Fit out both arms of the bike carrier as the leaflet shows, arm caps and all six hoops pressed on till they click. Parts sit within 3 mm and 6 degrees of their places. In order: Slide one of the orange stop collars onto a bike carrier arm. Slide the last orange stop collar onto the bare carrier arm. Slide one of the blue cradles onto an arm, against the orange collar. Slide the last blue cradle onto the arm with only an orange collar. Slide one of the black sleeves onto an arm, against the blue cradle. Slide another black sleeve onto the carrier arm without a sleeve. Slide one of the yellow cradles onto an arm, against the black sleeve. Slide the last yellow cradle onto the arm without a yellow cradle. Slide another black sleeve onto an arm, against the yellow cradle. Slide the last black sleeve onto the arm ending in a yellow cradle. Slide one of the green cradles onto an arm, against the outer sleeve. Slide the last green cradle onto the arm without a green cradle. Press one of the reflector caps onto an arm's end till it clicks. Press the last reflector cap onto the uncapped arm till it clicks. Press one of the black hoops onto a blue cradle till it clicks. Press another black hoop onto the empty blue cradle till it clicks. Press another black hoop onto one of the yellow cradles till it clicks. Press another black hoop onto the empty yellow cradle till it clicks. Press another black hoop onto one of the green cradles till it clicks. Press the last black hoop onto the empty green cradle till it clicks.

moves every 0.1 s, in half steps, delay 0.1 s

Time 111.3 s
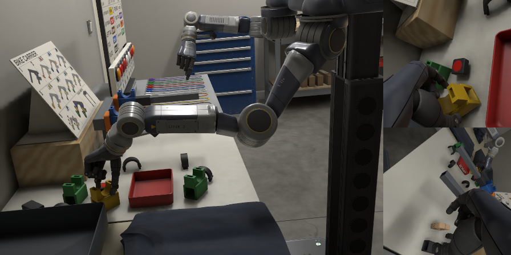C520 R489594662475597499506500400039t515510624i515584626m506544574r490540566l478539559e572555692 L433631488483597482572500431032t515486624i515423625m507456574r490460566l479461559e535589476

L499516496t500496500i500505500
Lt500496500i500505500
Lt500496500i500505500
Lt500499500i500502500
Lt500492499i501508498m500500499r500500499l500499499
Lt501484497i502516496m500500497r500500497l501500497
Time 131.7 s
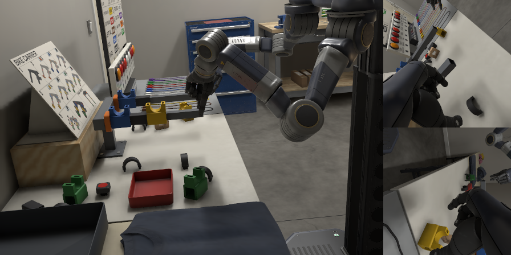C520 R509617679443578474541499409055t515499624i515595625m506543574r490541565l479539559e598577700 L501594540474597498505500400039t515490624i515417625m506456574r490460566l479461559e565591486

R496496490499512499500
R489496483499522496500t500505500i500496500
R484494477499530493500t500501500i500499500
R484494477499534493500t500505500i500495500m500500499
R485494475497536494500t500502500i500497500m500501500e517506498
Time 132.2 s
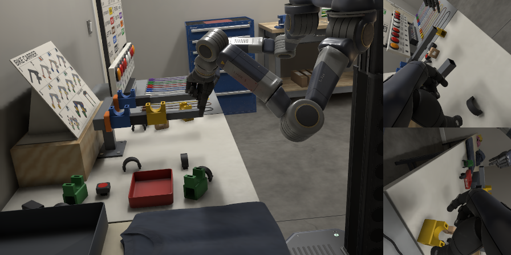C520 R505616676443581486519497402045t515505624i515588626m506543574r490541565l479539559e601580699 L501594540474597498505500400039t515490624i515417625m506456574r490460566l479461559e565591486

R485494475496536493500t500504500i500496500e516502499
R485494478496536493500t501500500i499500500m500500501e511502498
R485494478497536494500t500499500i500501500e510502499
R485496478497536494500t500499500i500501500
R485494478497536494500
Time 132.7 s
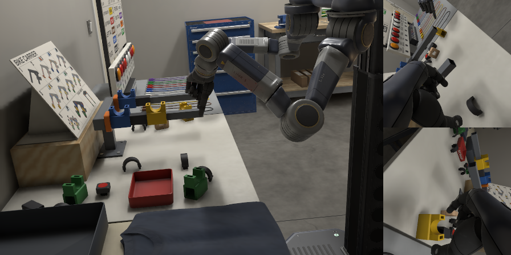C520 R501615670447584503484494401043t515507624i515587626m506543575r490541565l479539559e605580699 L501594540474597498505500400039t515490624i515417625m506456574r490460566l479461559e565591486

R485494478499536493500
R487494480499536493500
R485496478496536493500e490480510
R484496480496536493500
R484494480497536494500
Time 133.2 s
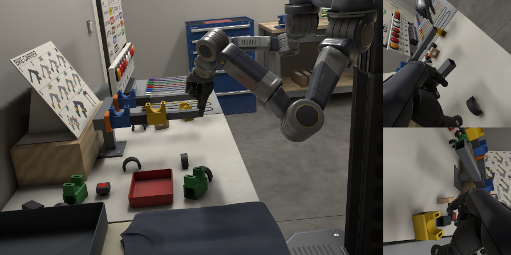C520 R496615665457588518451494413043t515507624i515587626m506543575r490541565l479539559e603576701 L501594540474597498505500400039t515490624i515417625m506456574r490460566l479461559e565591486

R484496480497536494500
R484496480497536491500
R484496480497536491500
R481498480497536494500
R479502481497538494500
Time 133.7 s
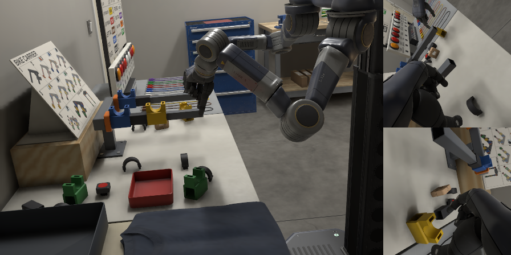C520 R491614661471591529425497434043t515507624i515587626m506543575r490541565l479539559e593575701 L501594540474597498505500400039t515490624i515417625m506456574r490460566l479461559e565591486

R481506482499538493500
R482514489499534493500
R483524497497530494500
R489530502497520497500
R494530505
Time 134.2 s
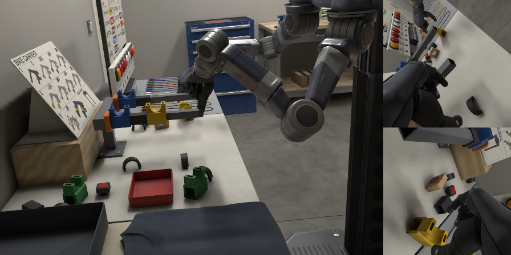C520 R487620659486593533409501458043t515507624i515587626m506543575r490541565l479539559e582580696 L501594539474597498505500400039t515490624i515417625m506456574r490460566l479461559e565591486

R498520504
hold
hold
hold
R500508503t500504500i500496500e500496503
R500518508
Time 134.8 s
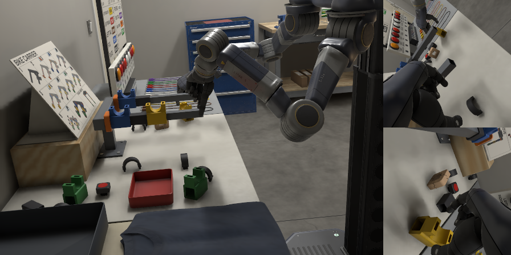C520 R486622659485593533409500459043t515507624i515586626m506543575r490541565l479539559e583581696 L501594540474597498505500400039t515490624i515417625m506456574r490460566l479461559e565591486

R498528513t500504500i500495500
R497536511t500504500i500495500
R495538513i500495500
R495534513t500503500i500495500
R498526510t500503500i500495500
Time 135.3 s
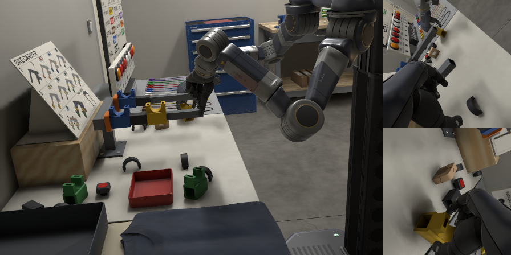C520 R485632663486593533409501459033t515513624i515578626m506543575r490541565l479539559e584584694 L501594540474597498505500400039t515490624i515417625m506456574r490460566l479461559e565591486

R500516506t500504500i500495500
R501508501t500504500i500494500
Rt500504500i500494500
Rt500504500i500497500
R503498500t500505499i500495499
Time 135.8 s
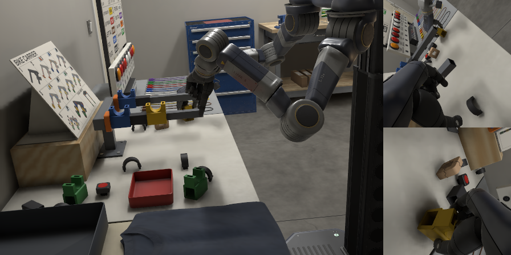C520 R484635664485593533409500459025t515518625i515572626m506543574r490541565l479539559e585585694 L501594540474597498505500400039t515490624i515417625m506456574r490460566l479461559e565591486

Rt501512498i502487497m500500497r500500498l500501498
Rt502519496i503480494r500500497l501500497
R501496499t502520496i503480494m500500497r500500497l501500497
R503480497t501521495i502479494m500500497r500500497l501500497
R506462495500498500500m500500497r500500497
R517444486500486500500m500500497r500500497l500500498e499466520
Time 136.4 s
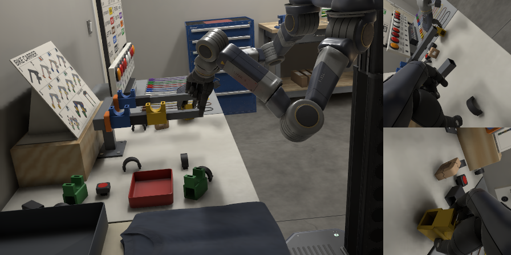C520 R485631664485593533409500458023t515519624i514570625m507543569r490541561l479539555e585584694 L501594540474597498505500400039t515490624i515417625m506456574r490460566l479461559e565591486

R528432477500474500500m500500497r500501497l500500498e509454527
R539442466500466500500
R545458461500462500500m500500497r500501498l500501498
R548468458500462500500
R548474458500462500500m500501498r499501498l500501499
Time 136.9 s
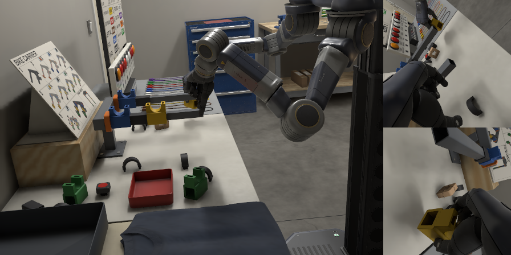C520 R494618654476593527426500432023t515519624i514570625m507543565r490542557l479540552e590575700 L501594540474597498505500400039t515490624i515417625m506456574r490460566l479461559e565591486

R547476459500462500500
R545476461499462499500
R545478461499462499500m500501499r500501499l500501499
R545480461500462500500
R544480459500462500500e503484506
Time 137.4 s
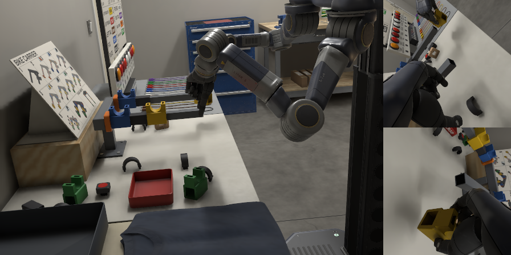C520 R506612643468593517456500410024t515519624i514570625m507545563r490543556l478541551e596571703 L501594540474597498505500400039t515490624i515417625m506456574r490460566l479461559e565591486

R544478459499462499500
R545478458499462499500
R545478455500462500500
R544474451500462500500
R536474447501462499500
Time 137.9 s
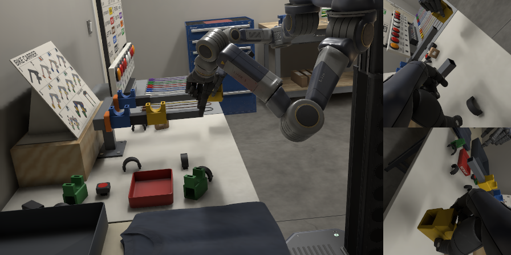C520 R518606630464593504491500400024t515519624i514570625m507545563r490543556l478541551e594568703 L501594540474597498505500400039t515490624i515417625m506456574r490460566l479461559e565591486

R503478453501472499500
R470484465499482499500e431486491
R458492479499490499500e441490489
R464496490e462498492
R480498496e479496495
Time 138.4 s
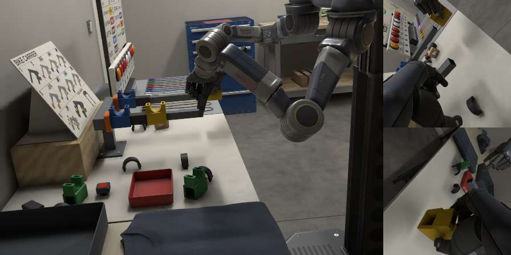C520 R512603622465594498507501400024t515519624i514570625m507545563r490543556l478541551e580566701 L501594539474597498505500400039t515490624i515417625m506456574r490460566l479461559e565591486

Re493498498
R503498500
hold
hold
Rt500521496
R501500501
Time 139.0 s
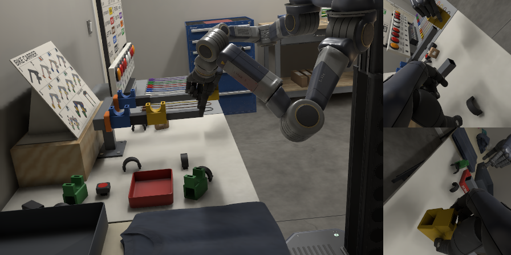C520 R511603622465594498507500400024t515519624i514570625m507545563r490543556l478541551e579566701 L501594540474597498505500400039t515490624i515417625m506456574r490460566l479461559e565591486

hold
hold
hold
R499498499
R494498497500502500500
R492498497
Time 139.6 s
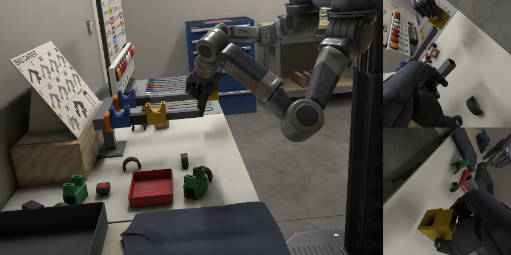C520 R511603622465594498506500400024t514519624i514570625m507545563r490543556l478541551e579566701 L501594540474597498505500400039t515490624i515417625m506456574r490460566l479461559e565591486

R490498498
R487498498
R487498498
R489498500
R492498500
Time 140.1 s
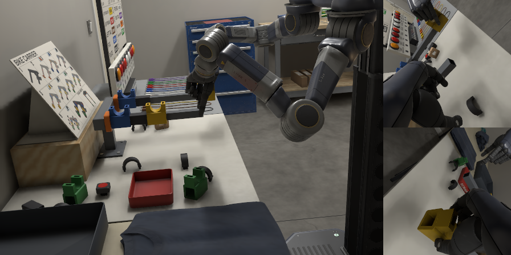C520 R507603622465594498506500400024t514519624i514570625m507545563r490543556l478541551e576566700 L501594540474597498505500400039t515490624i515417625m506456574r490460566l479461559e565591486

hold
R501498499
hold
hold
R487498498
R470498498
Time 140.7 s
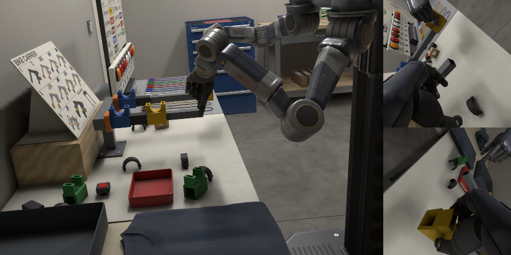C520 R505603622465594498506500400024t514519624i514570625m507545563r490543556l478541551e574566699 L501594540474597498505500400039t515490624i515417625m506456574r490460566l479461559e565591486

R448500497e457492483
R429500495e444490475
R418498494e437492468
R415498494e438494462
R415498494e436488458
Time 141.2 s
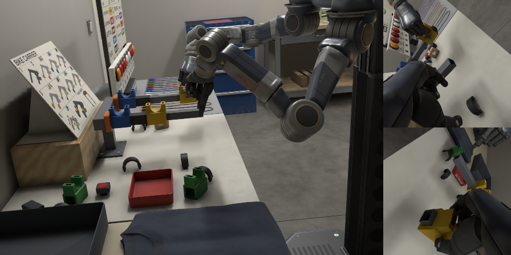C520 R485603620465594498506500400024t514519624i514570625m507545563r490543556l478541551e560564692 L501594540474597498505500400039t515490624i515417625m506456574r490460566l479461559e565591486

R418498494
R421498494
R427498495
R446498495
R468498497
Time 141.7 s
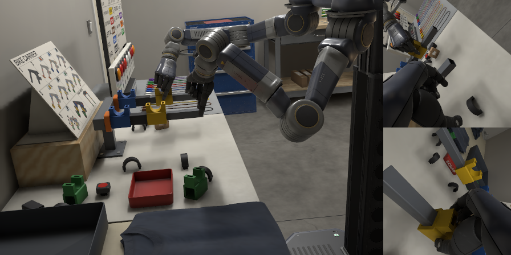C520 R464603619465594498506500400024t514519624i514570625m507545563r490543556l478541551e546562680 L501594539474597498505500400039t515490624i515417625m506456574r490460566l479461559e565591486

R482498498
R489498500e489492488
R494498500
hold
hold
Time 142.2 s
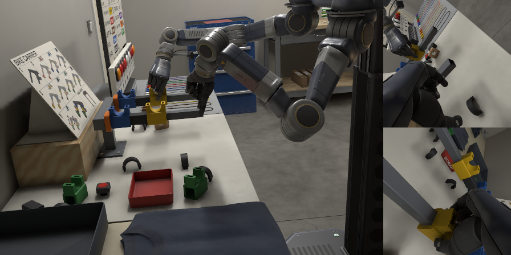C520 R461603619465594498506501400024t515519624i514570625m507545563r490543556l478541551e544560677 L502594539474597498505500400039t515490624i515417625m506456574r490460566l479461559e565591486

hold
R501498501t500511498i502490498
R504498502t499500500i500500501
Rt500498500i500501500
Rt500497500i500502500
Rt500497500i500503499
Rt500493500i500509500m500499503r500499502l500499501
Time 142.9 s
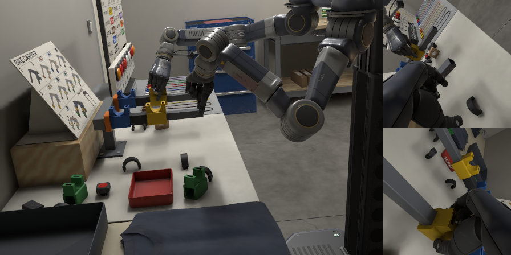C520 R461603619465594498506500400028t515516625i515573626m507545563r490543556l478541551e544560678 L501594539474597498505500400039t515490624i515417625m506456574r490460566l479461559e565591486

Ri500510500m500499506r500497503l501498505
Rm500498507r500498506l501499504
R504498499m500500506r500499504
Rm500500505l500499504
Rr500500502l500499504
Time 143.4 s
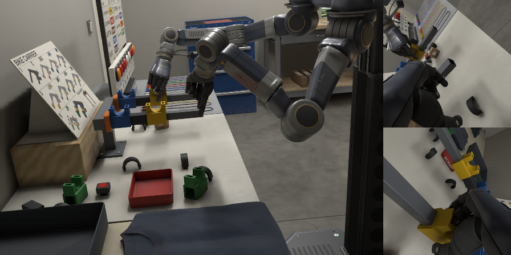C520 R462603619465594498506500400039t515510625i515583625m507544571r490540561l478540555e544560678 L501594539474597498505500400039t515490624i515417625m506456574r490460566l479461559e565591486

Rr500500502l500500504
Rt500501500r500500502l501500502
Rr500500502
R507492499r500500502
R511478500r500500502
R521456505
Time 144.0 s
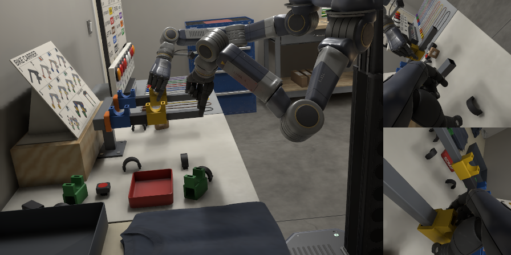C520 R462602619465594498506500400038t515510625i515583625m507544574r490540565l479539560e545560679 L501594539474597498505500400039t515490624i515417625m506456574r490460566l479461559e565591486

R536432510e512468524
R548418516500500497500e522460532
R556416522e524462532
R560422529500500497500e534464537
R567434539499500496500
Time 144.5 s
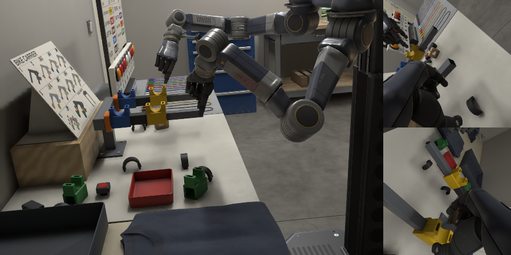C520 R474582623466594498506500400038t515510625i515583625m507544574r490540566l479539560e552550688 L501594539474597498505500400039t515490624i515417625m506456574r490460566l479461559e565591486

R570454552500500494500
R573482563
R573504569499500496500e569516542
R568522570500500494500e569518536
R564532572500498494500e573526531
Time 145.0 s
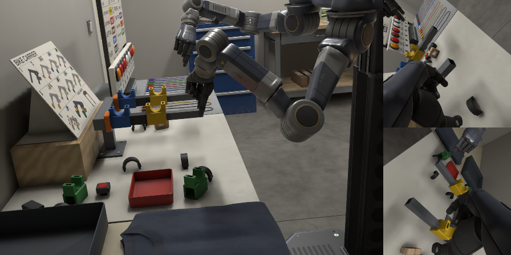C520 R493576639469595499505500400038t515510625i515583625m507544574r490540566l479539560e570552700 L501594540474597498505500400039t515490624i515417625m506456574r490460566l479461559e565591486

R564538572
R564540572500500494500
R561540571
R558542569502500496500e566524509
R557542567502500496500e565522505
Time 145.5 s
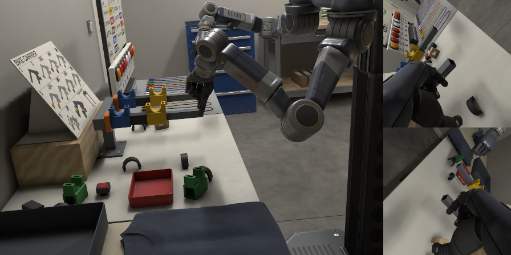C520 R510587659472596498506500400038t515510625i515583625m507544574r490540566l479539560e591561705 L501594540474597498505500400039t515490624i515417625m506456574r490460566l479461559e565591486

R548534557e550520500
R533524538500500497500e533510500
R518512519
R508502506
hold
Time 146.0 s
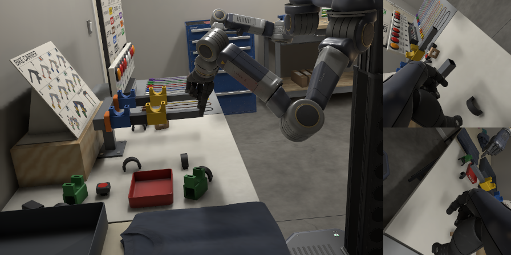C520 R519594671474597498506500400038t515510625i515583625m507544574r490540566l479539560e600564705 L501594540474597498505500400039t515490624i515417625m506456574r490460566l479461559e565591486

hold
hold
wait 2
R500498497
hold
hold
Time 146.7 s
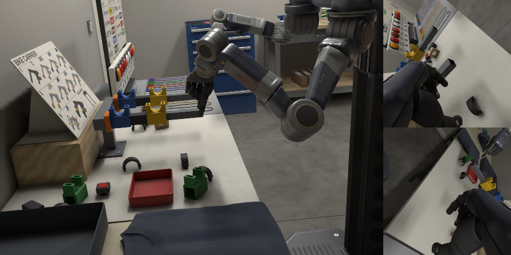C520 R519594671474597499506500400038t515510625i515583625m507544574r490540566l479539560e599564705 L501594540474597498505500400039t515490624i515417625m506456574r490460566l479461559e565591486

hold
B502500500
B507500500
B516500500
B525500500
B532500500
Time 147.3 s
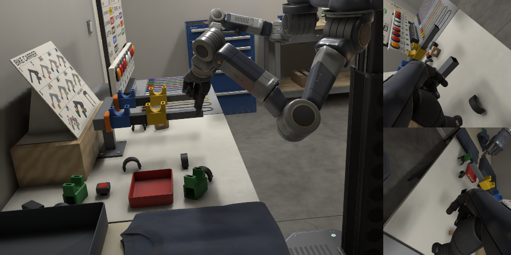C520 R513594670474597499506500400038t515510625i515583625m507544574r490540566l479539560e593564705 L496594539474596498505500400039t515490624i515417625m506456574r490460566l479461559e558591485

B538500500
B545500501
B550500501
B553500500
B556500500
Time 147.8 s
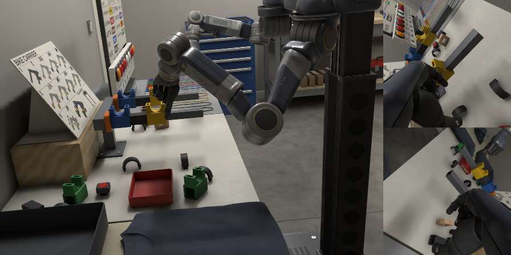C520 R487594669474597499506500400038t515510625i515583625m507544574r490540566l479539560e567564703 L470594538474597498506500400039t515490624i515417625m506456574r490460566l479461559e533591484

B558500500
B558500500
B557500501
B555500501
B551500500
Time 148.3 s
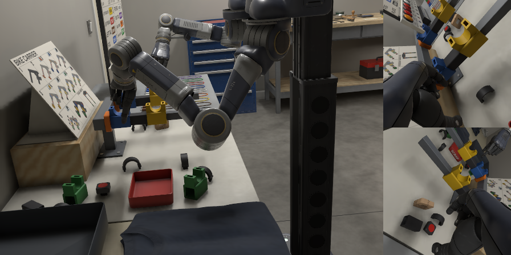C520 R455594667475597499506500400038t515510625i515583625m507544574r490540566l479539560e536564701 L438594536474597498506500400039t515490624i515417625m506456574r490460566l479461559e502591482

B547500500
B541500500
B535500500
B528500500
B520500501
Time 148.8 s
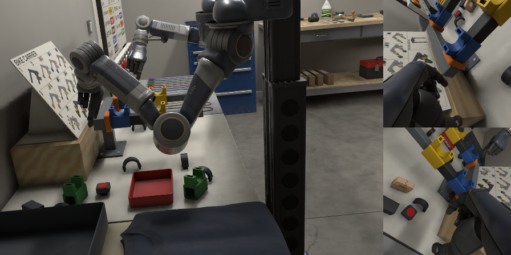C520 R434594665475597499506500400038t515510625i515583625m507544574r490540566l479539560e515564700 L417594534474597498506500400039t515490624i515417625m506456574r490460566l479461559e481591481

B511500501
hold
hold
hold
hold
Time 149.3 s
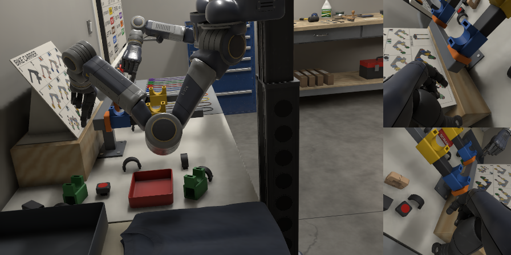C520 R432594665474597498506500400038t515510625i515583625m507544574r490540566l479539560e512564700 L415594534474597498506500400039t515490624i515417625m506456574r490460566l479461559e478591480

hold
L497502491500494500500
L498504483500486500500t500494500i501506500r500500499
L494506473499478501500t500497500i500503500r499500500
L490510466499470501500t500494500i500506500r500500499
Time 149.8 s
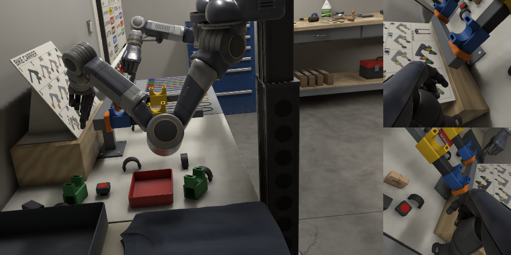C520 R431594665474597498506500400038t515510625i515583625m507544574r490540566l479539560e512564700 L413595531474597495516499401034t515487624i515420625m506456574r490460566l479461559e480592480

L487512463499464501500t500499500i500499500r500500501
L486512461499462501500i500499500
L487510463499462501500
L489510464499462501500t500501500
L487510466499464501500
